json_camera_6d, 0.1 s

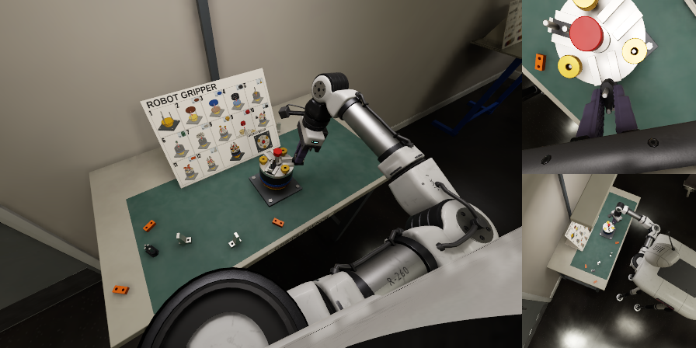R 116 -52 660, -20 66 72, -2 -74 67, 13. Base. Head -21 51. Camera 1470, 0 -63 -78
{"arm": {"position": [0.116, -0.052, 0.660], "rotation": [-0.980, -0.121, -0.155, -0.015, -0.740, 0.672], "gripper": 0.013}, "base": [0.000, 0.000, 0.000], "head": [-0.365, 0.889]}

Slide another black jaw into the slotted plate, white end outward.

{"arm": {"position": [0.103, -0.052, 0.660], "rotation": [-0.981, -0.120, -0.155, -0.015, -0.741, 0.671], "gripper": 0.000}, "base": [0.000, 0.000, 0.000], "head": [-0.364, 0.889]}
